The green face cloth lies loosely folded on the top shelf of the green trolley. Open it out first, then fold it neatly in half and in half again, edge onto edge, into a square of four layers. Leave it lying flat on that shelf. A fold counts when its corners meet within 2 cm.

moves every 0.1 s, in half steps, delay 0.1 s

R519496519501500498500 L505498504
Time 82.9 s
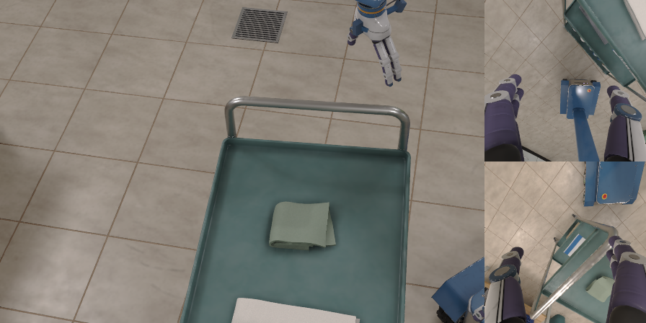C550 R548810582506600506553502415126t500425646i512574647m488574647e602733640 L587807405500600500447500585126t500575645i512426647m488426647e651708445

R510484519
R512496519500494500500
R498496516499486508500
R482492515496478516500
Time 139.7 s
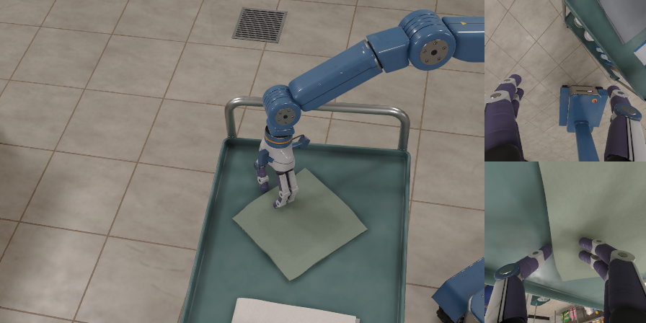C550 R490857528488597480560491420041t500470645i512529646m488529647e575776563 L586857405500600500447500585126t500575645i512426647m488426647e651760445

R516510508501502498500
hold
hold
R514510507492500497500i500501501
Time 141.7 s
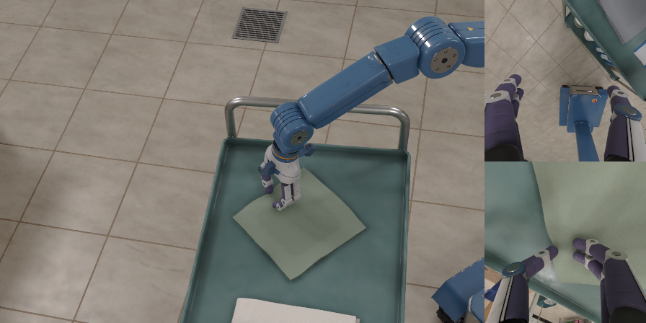C550 R491856527481598504559514421022t500481644i512519645m488519646e578775554 L586857405500600500447500585126t500575645i512426647m488426647e651760445

R523504502532502512500t500497501i500503501m500501500
R520504503521502507500t500500501i500501501m500498500
R519506505t500500502i500499502m500498501
R519508507t500501500i500501501m500499500
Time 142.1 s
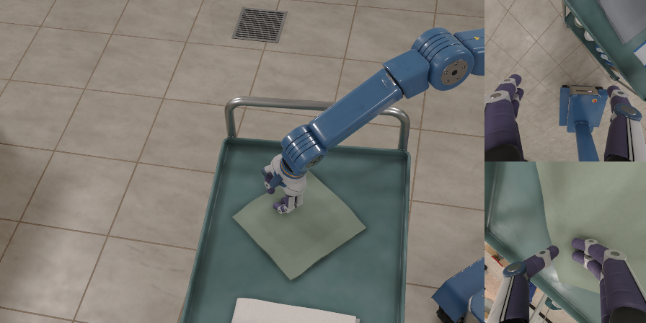C550 R492856525473594523556535425020t500481645i512517645m488518646e581775547 L586857405500600500447500585126t500575645i512426647m488426647e651760445

R521510506501500496500t500503501i500498501m500497501
R521510506t500505500i500496500m500496500
R519510505i500497501m500496500
R519510507t500505500i500497501m500495500
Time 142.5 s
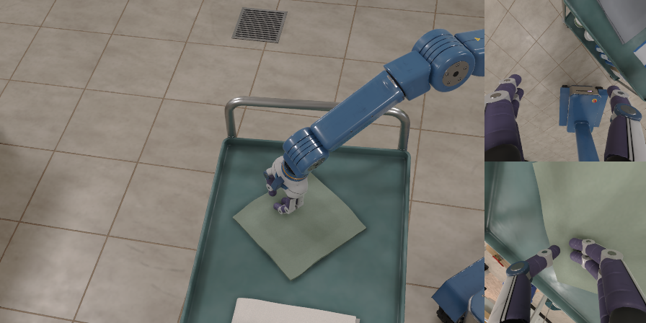C550 R493856525474594523556535425012t500484646i512513646m488514646e581775547 L586857405500600500447500585126t500575645i512426647m488426647e651760445

R519510507499500496500t500505500i500497501
Rt500505500i500497501m500496500
Rt500505500i500497501m500496500
Rt500505500i500496500m500496500
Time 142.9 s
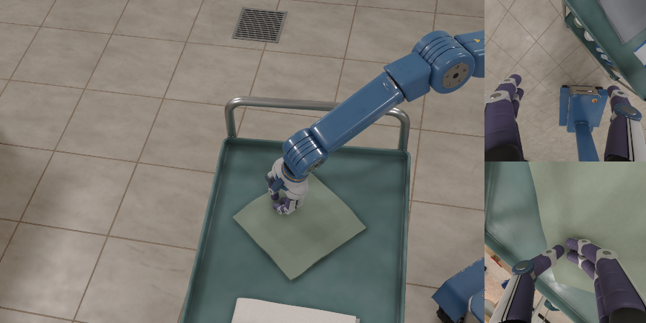C550 R493856524475594522556533424001t500491645i512508646m488509646e581776546 L586857405500600500447500585126t500575645i512426647m488426647e651760445

Rt500505500i500496500m500496500
Rt500505500i500496500m500496500
Ri500496500m500495500
Rt500502499i500498500m500497500
Rt500506497i500496498m500496498
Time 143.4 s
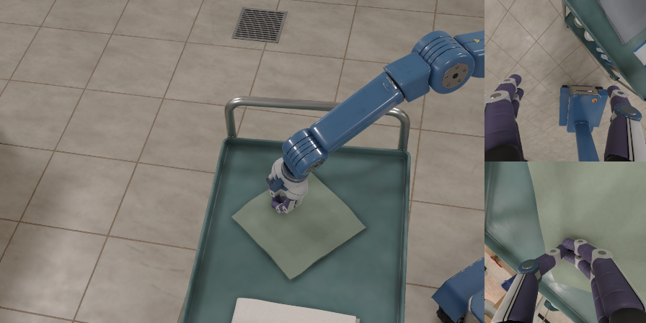C550 R493857524475594522556533424000t500495647i512504647m488504647e581776546 L586857405500600500447500585126t500575645i512426647m488426647e651760445

Rt500510495i500494497m500494497
Rt500512495i500492497m500493497
Rt500511495m500493497
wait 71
R519500511
R519494511499500497500i500493497
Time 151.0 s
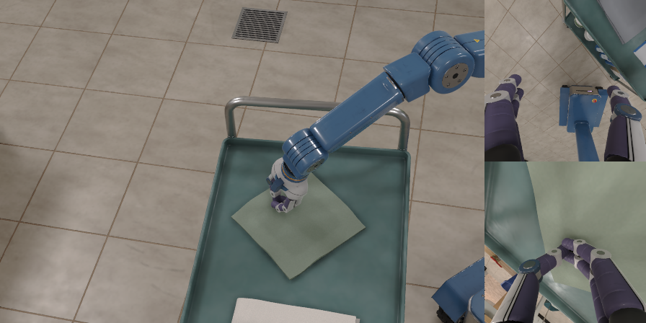C550 R493857524475594522556533424000t500497646i512503647m488504647e581776546 L586857405500600500447500585126t500575645i512426647m488426647e651760445

R514494516489500496500t500501497i500500498m500500498
R507498522479500494500t500487500i500513500m500513500
R504502525473500492500t500479500i500522500m500521500
R502500524471500492500t500479501i500521501m500520501
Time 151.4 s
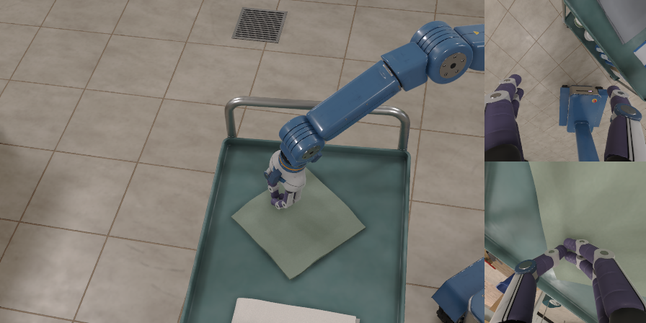C550 R492855525477597512557523421002t500490645i512509646m488510646e580773550 L586857405500600500447500585126t500575645i512426647m488426647e651760445

R503500522471500492500i500513500
R505500521471500492500t500494500
R505498521471500492500
R503498522471500492500
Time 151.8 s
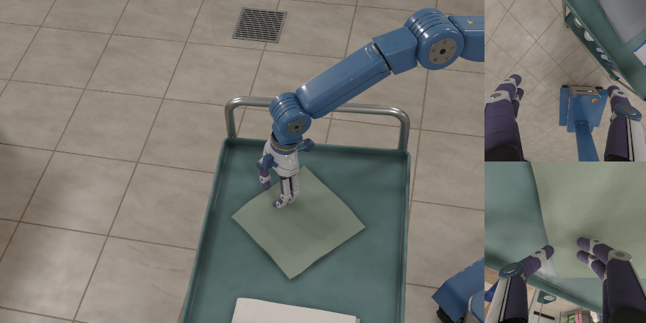C550 R490855528483598490558502419035t500473646i512526647m488526647e578772559 L586857405500600500447500585126t500575645i512426647m488426647e651760445

R503500522471500492500
R505502521473500492500
R509506516482500496500
R512510509
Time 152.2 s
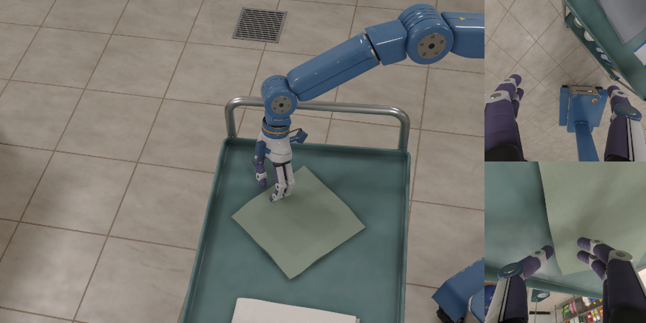C550 R488855530488595470558482421036t500473646i512526647m488526647e575775567 L586857405500600500447500585126t500575645i512426647m488426647e651760445

R513510505
R513510505
R515510505
Rt500499500
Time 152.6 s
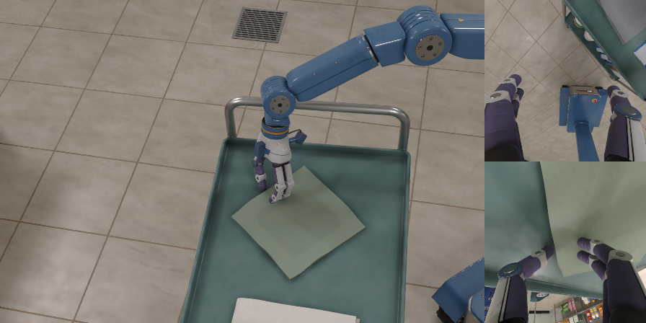C550 R488856530488594469558482421035t500474645i512526647m488526647e574777568 L586857405500600500447500585126t500575645i512426647m488426647e651760445

R515510505t500498500
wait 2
Rt500497501
Rt500495502i500501500m500501500
R518506504510500502500
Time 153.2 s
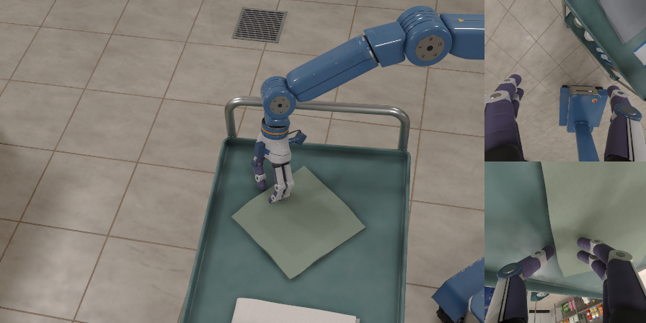C550 R488857530487594469558482421035t500474645i512526647m488526647e574777568 L586857405500600500447500585126t500575645i512426647m488426647e651760445

R518502502518500502500t500494502
R518502502515500501500
Rt500501500i500499500m500498500
R517502506t500506498i500497499m500496499
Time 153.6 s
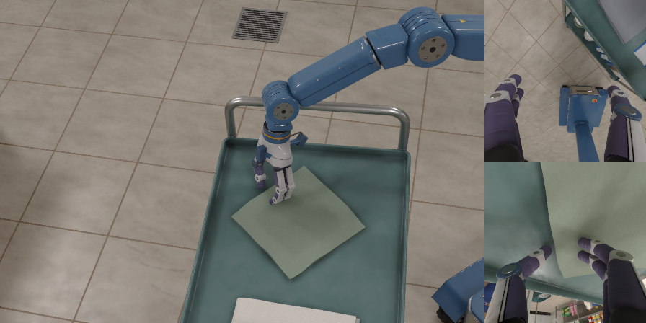C550 R488857530486596477559490420040t500470646i512527647m488527647e575776565 L586858405500600500447500585126t500575645i512426647m488426647e651760445

R518502504t500509498i500495499m500494499
R518502502499500497500t500510497i500494498m500493498
R518500502t500502500i500497500m500498500
R518500502512500502500t500500501m500499500
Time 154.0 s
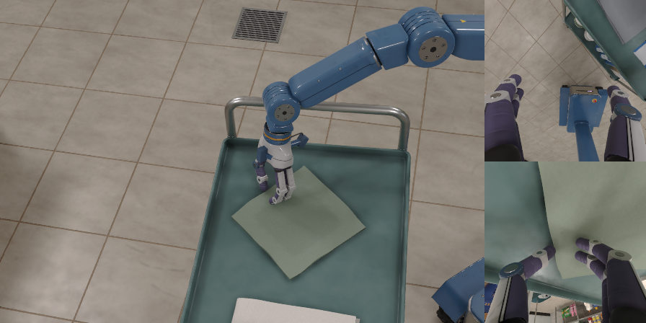C550 R489857529487596477559489420027t500478644i512523646m488521646e575776565 L586857405500600500447500585126t500575645i512426647m488426647e651760445

R519498500525500507500t500503500i500498500m500497500
R520498499535502508500t500507498i500495499m500494499
R520498499537502509500t500507498i500495499m500494499
R521500501533502508500t500505499i500495499m500495499
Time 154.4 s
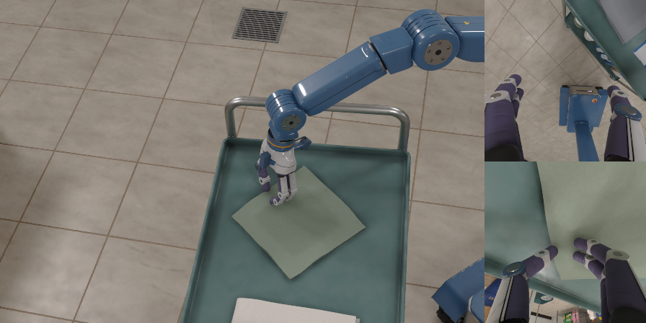C550 R489856529483598492559504420021t500482644i512520645m488518646e577774560 L586857405500600500447500585126t500575645i512426647m488426647e651760445

R520502503530502506500t500497502i500502501m500502501
R523504502531502509500t500499501i500500501m500500501
R525506502528502510500t500498502i500500502m500502502
R522504504519502507500t500501500i500499500m500499500
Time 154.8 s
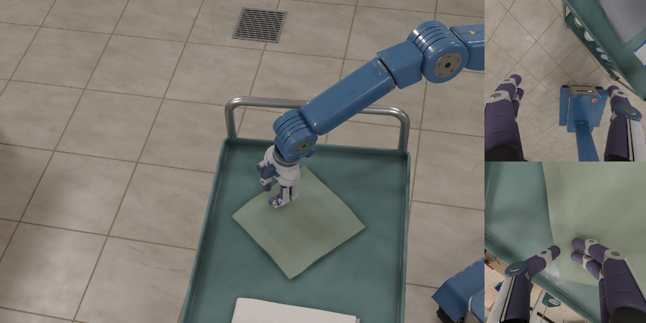C550 R490855528476596514557526423017t500483644i512518646m488516646e579774551 L586857405500600500447500585126t500575645i512426647m488426647e651760445

R519506505t500501501i500497500m500498500
R519508507t500501500i500498500
R519508507t500503500i500496500m500496500
R521508507499500496500t500504500i500496500m500496500
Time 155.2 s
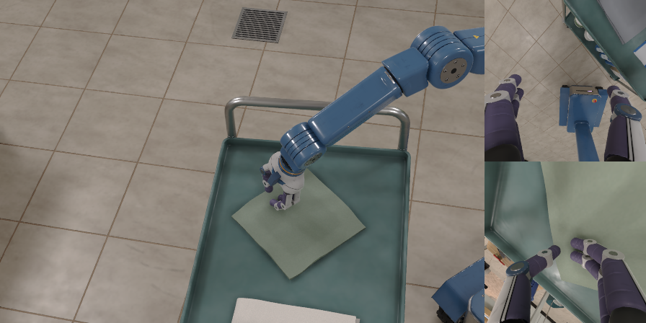C550 R490855527472593522556534424014t500484645i512516646m488515646e580774548 L586857405500600500447500585126t500575645i512426647m488426647e651760445

R521506507i500496500m500496500
R519506507t500504500i500496500m500496500
R519506507t500504500i500496500m500496500
R519508507501500498500t500504500i500496500m500495500
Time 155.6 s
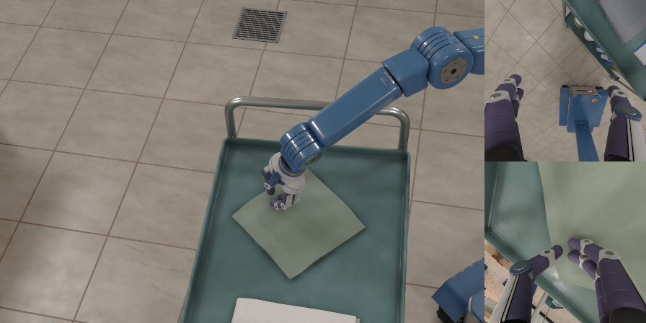C550 R491855526473594521556533424006t500488645i512511646m488510646e580775548 L586857405500600500447500585126t500575645i512426647m488426647e651760445

R518506509t500504500i500496500m500495500
Rt500504500i500496500m500495500
Rt500504500i500496500m500495500
Rt500504500i500495500m500495500
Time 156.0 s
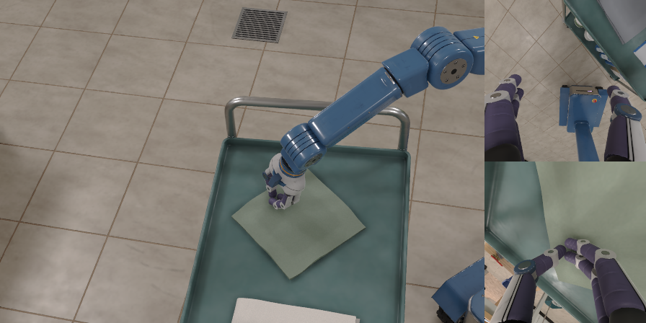C550 R491856526473594521556533424000t500493645i512507646m488505647e580774548 L586857405500600500447500585126t500575645i512426647m488426647e651760445

Rt500504500i500495500
Rt500503500i500497500m500498499
Rt500500499i500500499m500501499
Ri500500499
Rm500500499
Rt500503499i500498499m500498499
Rt500505498i500497498m500496498
Rt500503499i500498499m500498499
hold
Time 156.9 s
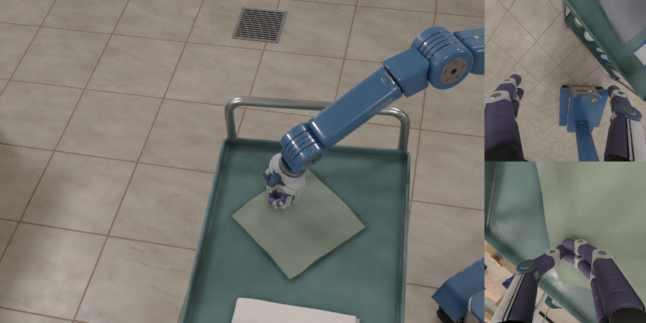C550 R491856526473594521556533424000t500495645i512504646m488504647e580774548 L586857405500600500447500585126t500575645i512426647m488426647e651760445

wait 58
R517498511
R517490511499500497500
R515492512493500495500t500496500i500504500m500505500
R514500516486500493500t500484501i500516501m500516501
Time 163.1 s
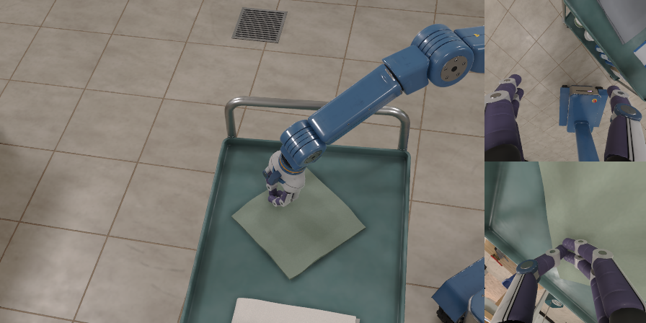C550 R491854526474594520556532424000t500495645i512504646m488504647e581773549 L586857405500600500447500585126t500575645i512426647m488426647e651760445

R512504519484498492500t500477500i500523500m500523500
R512504519484498492500t500480500i500520500m500519500
R511502517481498493500
R511502517481498493500t500496500i500505500
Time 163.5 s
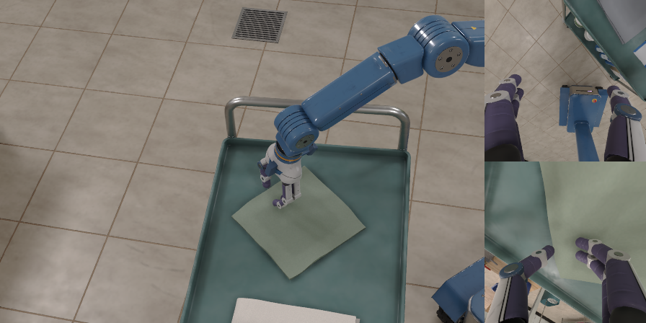C550 R491854527478597507559519421036t500473646i512526647m488525647e579772554 L586857405500600500447500585126t500575645i512426647m488426647e651760445

R511500517482500491500
R511500517482500491500
R511502517481498493500
R511502517483498494500
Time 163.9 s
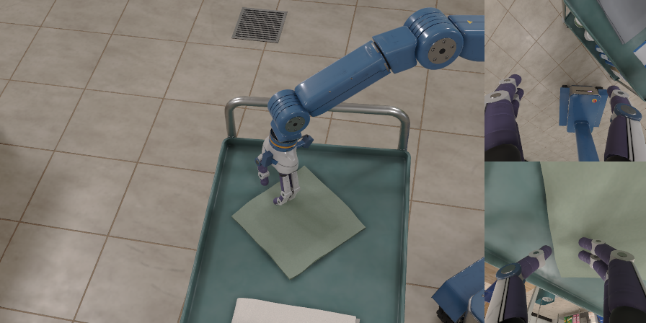C550 R490854529483598493560504420041t500470646i512528647m488528647e578772559 L586857405500600500447500585126t500575645i512426647m488426647e651760445

R511500517483500494500
R512502515484500492500
R511506510489500494500
R514512509
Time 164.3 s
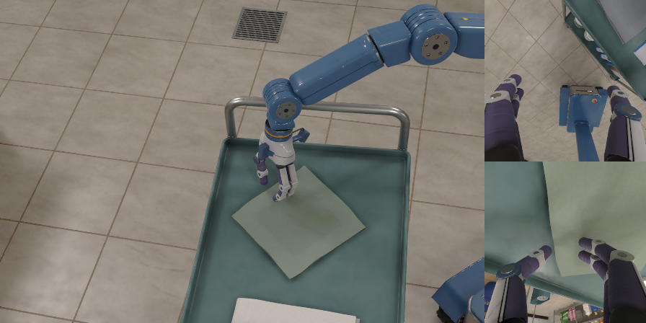C550 R490854531488597480561492421041t500470646i512528647m488528647e576773564 L586857405500600500447500585126t500575645i512426647m488426647e651760445

R514514507500500500500
R515512505
R515508505
R514506507
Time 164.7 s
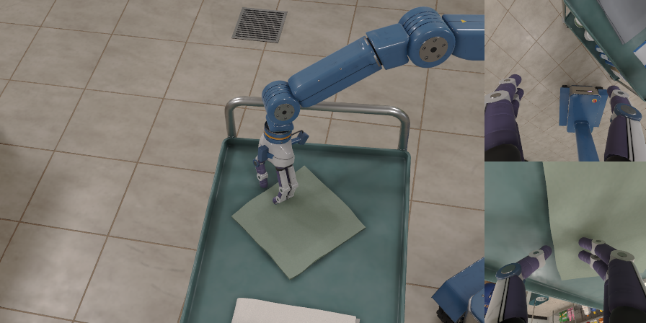C550 R490856530488597480561491422041t500470646i512528647m488528647e575775565 L586857405500600500447500585126t500575645i512426647m488426647e651760445

hold
hold
hold
R517502506t500503499i500498499m500498499
R518502504499500497500t500507498i500496499m500495499
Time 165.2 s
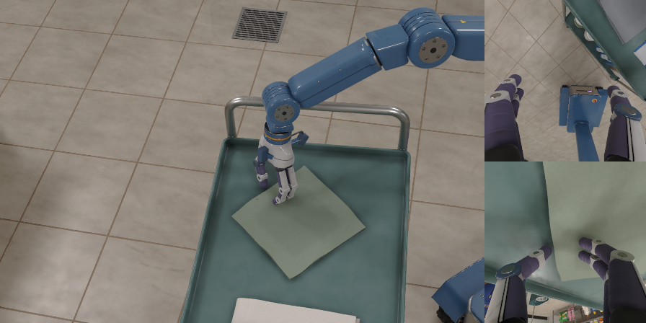C550 R490857531488597480561491422041t500471646i512528647m488528647e575776565 L586857405500600500447500585126t500575645i512426647m488426647e651760445

R518500502497500497500t500502500i500499500m500499500
R518502502t500504500i500497500m500497500
R518502502498502499500t500507498i500494499m500494499
R519500505499502497500t500510497i500492498m500492498
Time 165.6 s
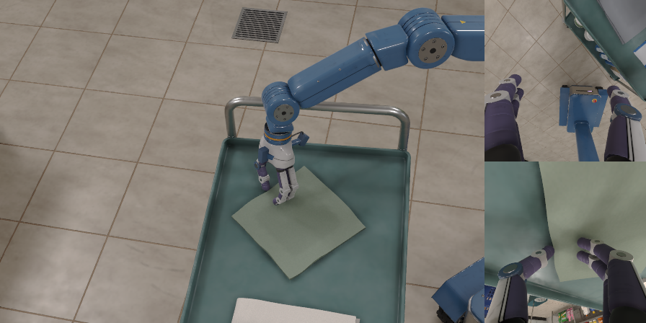C550 R490857530489597478562489422032t500476645i512525646m488525646e575776565 L586857405500600500447500585126t500575645i512426647m488426647e651760445

R517500506t500509497i500492498m500492498
Rt500506499i500494499m500494499
Rt500493503i500503502m500504502
hold
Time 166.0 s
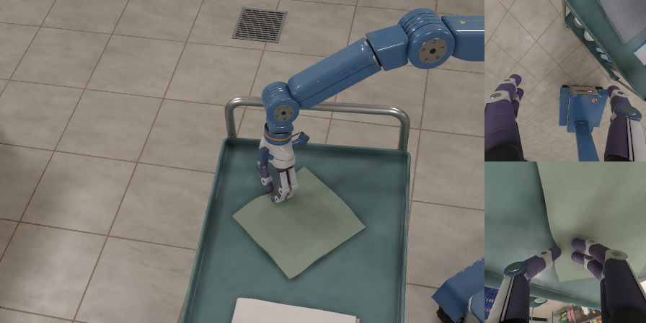C550 R490857529490597478561488422014t500485642i512517644m488516644e575776565 L586857405500600500447500585126t500575645i512426647m488426647e651760445

hold
Rt500496501i500503501
hold
Rt500499500
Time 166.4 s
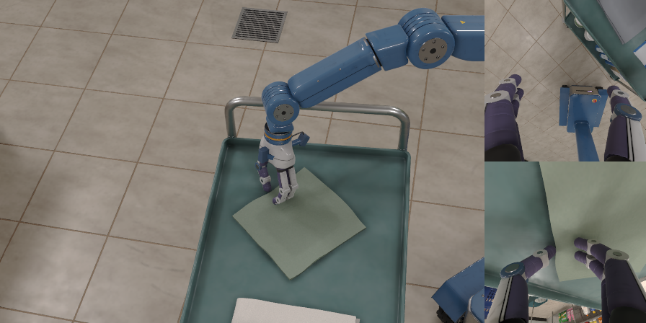C550 R490857529490597478561488422029t500476645i512522646m488522646e575776565 L586857405500600500447500585126t500575645i512426647m488426647e651760445

Ri500501500
R517500506508500503500t500504499i500498499m500497499
R518498504517500506500t500507498i500495499m500495499
R516496502523502506500t500502500i500499500m500499500
R516498502523502506500t500501500i500499500m500499500
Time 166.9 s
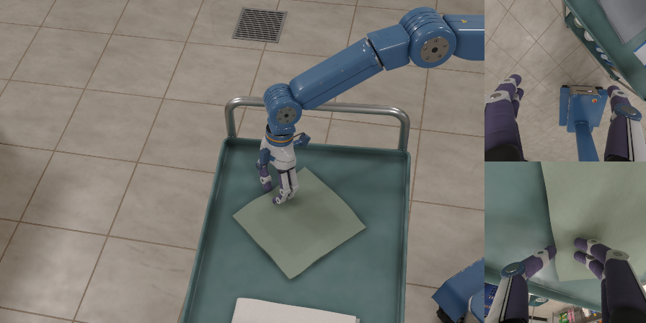C550 R491857529488598483562494421024t500480644i512520646m488520646e576774563 L586857405500600500447500585126t500575645i512426647m488426647e651760445

R518500502523502506500t500499501i500499501m500500501
R518500502523502506500t500501500i500499500m500499500
R518502502524502504500t500506499i500496499m500495499
R520504503522502504500t500501500i500499500m500499500
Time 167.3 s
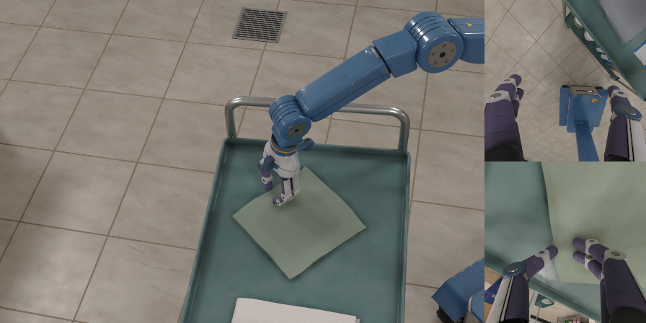C550 R491856529483598500560511421022t500480645i512519646m488519646e578773557 L586857405500600500447500585126t500575645i512426647m488426647e651760445

R520504503521502506500t500503499i500497499m500497499
R519504505521502506500t500499501i500501501m500501501
R522504504521502506500t500503500i500498500m500497500
R522504504519502505500t500499501i500500501m500500501
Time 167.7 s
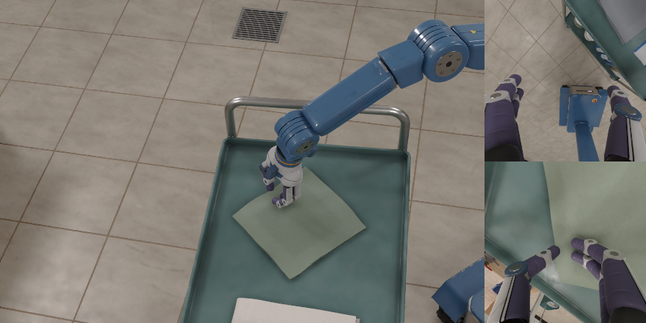C550 R491855528478596515559525423016t500483644i512517646m488516646e579774552 L586857405500600500447500585126t500575645i512426647m488426647e651760445

R521506507514500503500
hold
R517506511m500501500
hold
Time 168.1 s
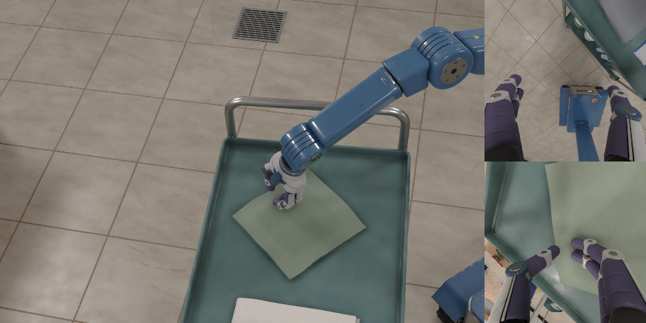C550 R492855528474594524557535426017t500483645i512517647m488516647e580774548 L586857405500600500447500585126t500575645i512426647m488426647e651760445

R518504509499500497500t500496500i500503500m500504500
R515500512489500494500m500503500
R511496517478498490500t500495500i500505500m500504500
R510498519472498488500t500496500i500504500m500504500
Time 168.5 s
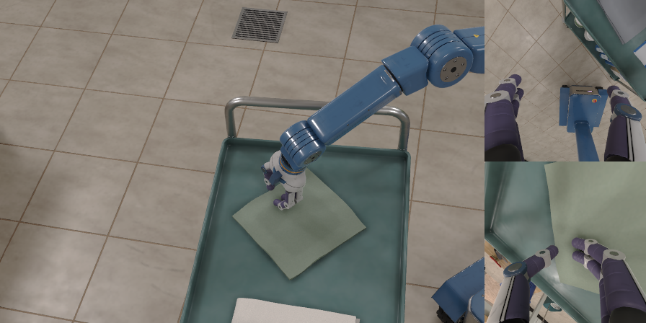C550 R492855527476595521558531425022t500480645i512518647m488519647e580774550 L586857405500600500447500585126t500575645i512426647m488426647e651760445

R511500517472498488500t500496500i500505500m500505500
R512502515472498490500t500496500i500505500m500505500
R512504515473500492500t500496500i500505500m500505500
R509504516479500494500t500495500i500505500m500505500
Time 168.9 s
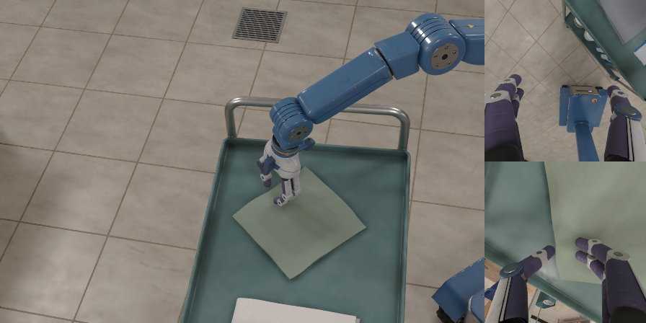C550 R491854529483599500561510421032t500475645i512524647m488524647e578772557 L586857405500600500447500585126t500575645i512426647m488426647e651760445

R509504516482500496500i500504500m500504500
R510504512488500498500
R511504510492502497500
R512506509
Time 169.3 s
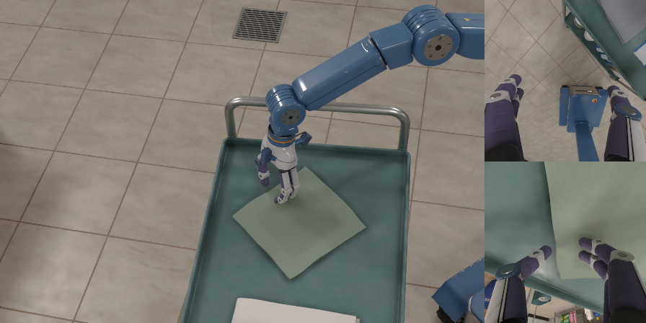C550 R490855530486598486561498421042t500470645i512529647m488529647e577772563 L586857405500600500447500585126t500575645i512426647m488426647e651760445

R512510507
R513510505500500500500
R513506505m500499500
Rt500504499i500497499m500497499
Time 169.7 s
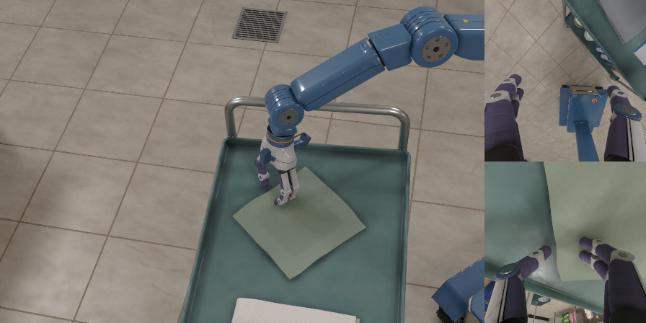C550 R490857530487598485561496421042t500470645i512529647m488529647e576774563 L586857405500600500447500585126t500575645i512426647m488426647e651760445

R516502504503500499500t500503500i500497500m500496500
Ri500498500m500497500
R516502504501502498500t500502500i500498500m500497500
R516502504
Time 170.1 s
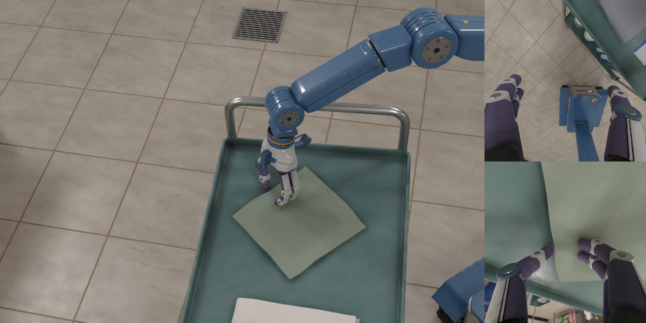C550 R491857530487598485562496421036t500473645i512526646m488526647e576774563 L586857405500600500447500585126t500575645i512426647m488426647e651760445

R516502504t500506499i500496500m500495499
R514502503500500500500t500501500i500501501m500499500
Rt500505499i500497500m500496499
Rt500509497i500493498m500492498
